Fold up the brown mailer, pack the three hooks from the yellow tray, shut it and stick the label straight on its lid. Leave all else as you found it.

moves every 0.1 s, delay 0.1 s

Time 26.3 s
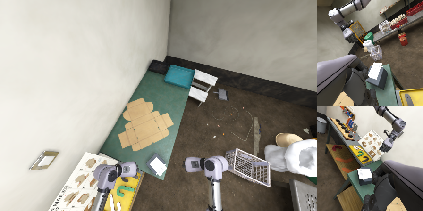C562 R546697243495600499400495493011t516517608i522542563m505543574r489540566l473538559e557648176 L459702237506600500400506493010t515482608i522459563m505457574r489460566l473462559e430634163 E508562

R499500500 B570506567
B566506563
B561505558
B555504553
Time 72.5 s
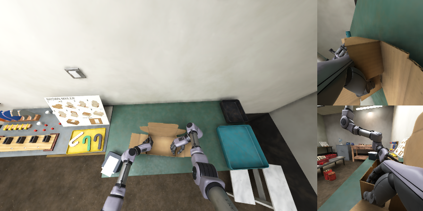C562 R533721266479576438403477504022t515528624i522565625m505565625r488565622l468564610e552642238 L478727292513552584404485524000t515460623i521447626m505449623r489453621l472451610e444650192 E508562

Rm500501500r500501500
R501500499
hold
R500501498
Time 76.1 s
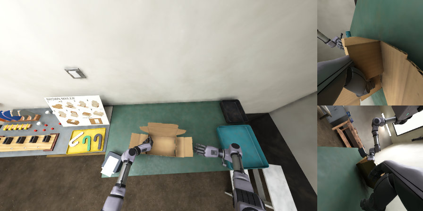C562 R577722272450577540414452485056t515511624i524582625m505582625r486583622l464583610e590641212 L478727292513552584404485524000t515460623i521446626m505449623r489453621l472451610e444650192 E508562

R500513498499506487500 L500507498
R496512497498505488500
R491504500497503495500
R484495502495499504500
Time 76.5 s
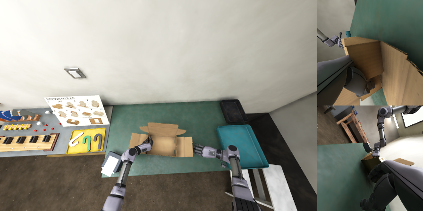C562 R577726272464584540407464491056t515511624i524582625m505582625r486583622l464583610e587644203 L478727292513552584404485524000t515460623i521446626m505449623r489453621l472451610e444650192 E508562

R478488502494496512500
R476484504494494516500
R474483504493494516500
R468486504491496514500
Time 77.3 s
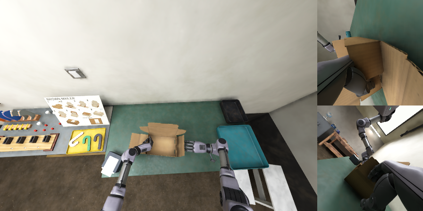C562 R552717274437576516423437496056t515511624i524582625m505582625r486583622l464583610e579646213 L478727292513552584404485524000t515460623i521446626m505449623r489453621l472451610e444650192 E508562

R456500502487500500500
R456499502491500496500
R458500502496501492500i500505501
R463504501499501487500i501508501m500503501
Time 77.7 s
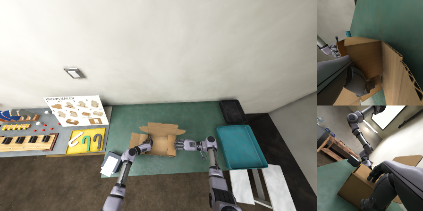C562 R536717275439579504421439506054t515511624i523578625m505581625r486583622l464583610e568649211 L478727292513552584404485524000t515460623i521446626m505449623r489453621l472451610e444650192 E508562

R478506500499500482500
R489507500499500481500i500501500
R492508500499501482500t500500501i500499500 L498507498
R495506499499500488500
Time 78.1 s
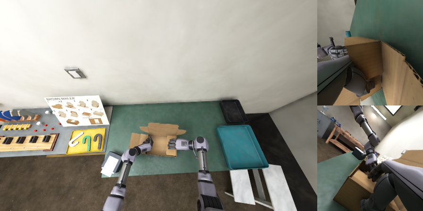C562 R528719275459591503409459507059t515510624i524583625m505583625r486583622l464583610e555652205 L478727292513552584404485524000t515460623i521446626m505449623r489453621l472451610e445649192 E508562

Rt501502501
R499502499r500499500
Rt501507500i500497500m500498500r500495500l501497500
Rt500508500i500496500l501495500
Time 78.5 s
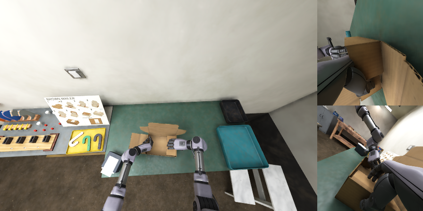C562 R527720275466594502406466507059t515509625i524582625m505583625r486581622l465582610e550652204 L478727292512552584404485523000t515460623i521446626m505449623r489453621l472451610e444649192 E508562

R499502499500500499500
R498505499500500494500t500508499
R498508499499500488500m500498499
R498510499499500485500
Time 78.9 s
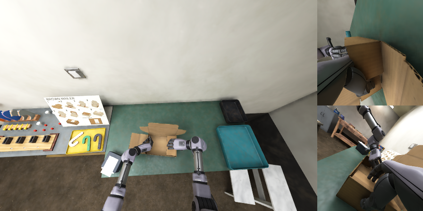C562 R528721275472596502404471507055t515512624i524581625m505582625r486578622l465578610e549652204 L478727292513552584404485524000t515460623i521446626m505449623r489453621l472451610e444649192 E508562

R498511499499500485500t500504500m500499500
R500511498499500488500t500506500i500495500m500497500r500497500l501497500
R501512498499500491500r500496500l501496500
R503512498499500494500t500506500i500495500m500496500r500496500
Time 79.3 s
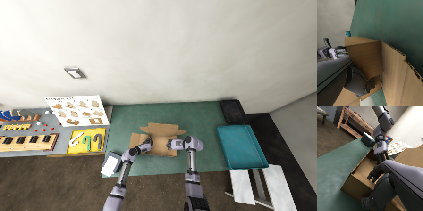C562 R528725275490599501401490508048t515516624i523578625m505580625r487576622l466577610e540651204 L478727292512552584404485523000t515460623i521446626m505449623r489453621l472451610e445649192 E508562

R503510498500499496500t500505500i500496500m500497500r500496500l501497500
R503506499t500505499i500495499m500497500r500496500l501497500
R501503499500500499500t501505499m500497500r500496500l501496500
Rt501505499i500496500m500497500r500499500
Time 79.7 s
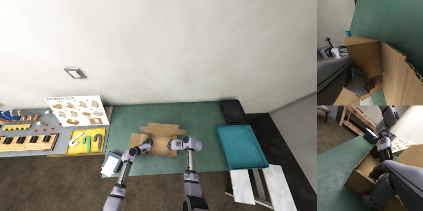C562 R530728275494600501400494507039t515521624i523574625m505576625r487572622l467572610e539651205 L478727292512552584404485523000t515460623i521446626m505449623r489453621l472451610e445649192 E508562

Rt501505500m500497500r500498500
Rt501506500i500496500m500497500l500498500
Rt501508499i500494499m500497500r500498499
Rt501510498i500493499m500496500r500497499l501497500
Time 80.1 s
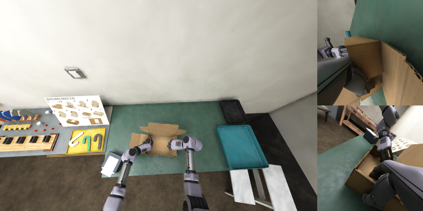C562 R530728275495600501400495508034t515523624i523572625m505572625r487571622l467569610e539651205 L478727292512552584404485523000t515460623i521446626m505449623r489453621l472451610e445649192 E508562

Rt501511498i499493499
Rt501512497i500493499m500496499r500499500
Rt501514497i500493499m500496499r500499500l500498500
Rt501515497i500493499m500496499
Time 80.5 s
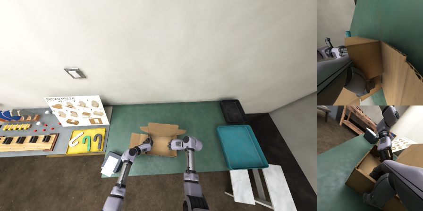C562 R530728275495600501400495508028t515526624i522568625m505569625r487569621l468567610e539651205 L478727292513552584404485524000t515460623i521446626m505449623r489453621l472451610e444649192 E508562

Rt501516496i500493498r500499500l500498500
Rt501517495i500493498m500497499r500499500l500498500
Rt501517495i500493498m500496499r500499500l501498500
Rt501513497i500495499m500498500
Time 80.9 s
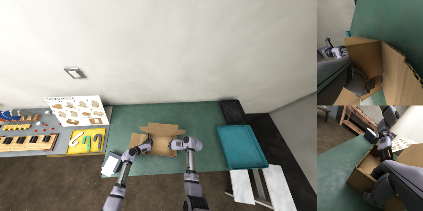C562 R531728275495600501400495508023t515528623i522565624m505566624r487567621l468565610e539651205 L478727292513552584404485524000t515460623i521446626m505449623r489453621l472451610e444649192 E508562

R497500500503500500500t501509499i500497500
R501499503509500499500t500506499i500499500m500500501
R504499506515500499500t500504499
R506499509519501498500t499502499i500499500r500501500
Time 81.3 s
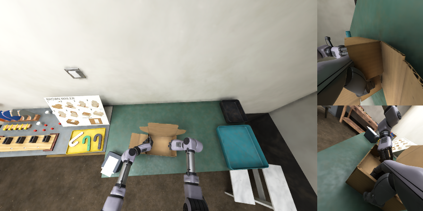C562 R531728276496600508400496508024t515528624i522567625m505567625r487567621l468564610e539651202 L478727292512552584404485523000t515460623i521446626m505449623r489453621l472451610e444649192 E508562

R507499509520501497500t499500500i500499500m500499499
R506499507519501497500t499498501m500499499
R505499506519500497500t501496501i500499500m500499500l499505500
R504499506519500497500i500497500m500499500
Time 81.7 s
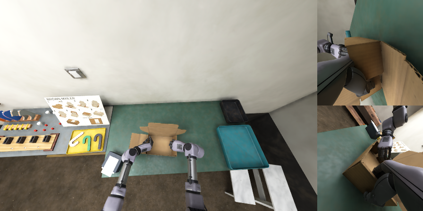C562 R533727280499594534400496508027t514528624i523571626m505569625r487568621l468564610e539651194 L478727292512552584404485523000t515460623i521446626m505449623r489453621l472451610e445649192 E508562

R503499505520501497500i500496499
R503501505520501497500i500495499m500497499
R503502503520500497500i499494498
R503503504520500497500i499494499
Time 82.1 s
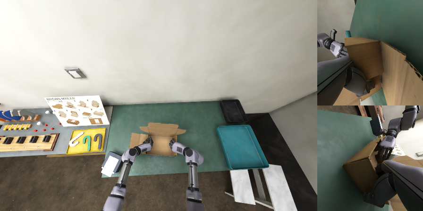C562 R533727283502582557400498507029t515526624i523571626m505569626r487568621l467569610e539651187 L478727292512552584404485523000t515460623i521446626m505449623r489453621l472451610e445649192 E508562

R503504502517500498500i499493498
Ri499492499m500497499
R504501501504501499500i499492499
Ri499491499
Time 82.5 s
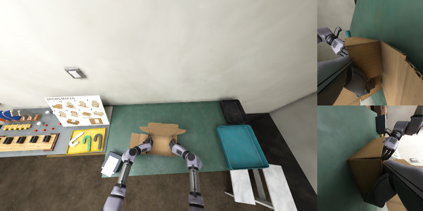C562 R533727284503570571400498507029t515526624i523571625m505568625r487568621l467569610e541650183 L478727292512552584404485523000t515460623i521446626m505449623r489453621l472451610e445649192 E508562

hold
R504501501500500499500i499490498
Ri499490498
Ri499490498
Ri499490498
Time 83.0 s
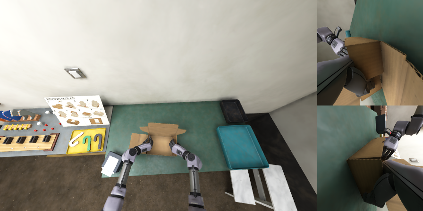C562 R533727284503570572400497507028t515526624i523570626m505567625r487568621l467569610e541650182 L478727292512552584404485523000t515460623i521446626m505449623r489453621l472451610e445649192 E508562

R503501502t500502500i500496499m500499500r500498501l501496499
R503501504500499499500t500504500i500498499m500501500r500496501l501494499
R504501505t500504500i500499500l501494500
R503500504501499499500t500504500i500499500r501494500l501496500
R502500501t500504500i500499500r501494500l501496500
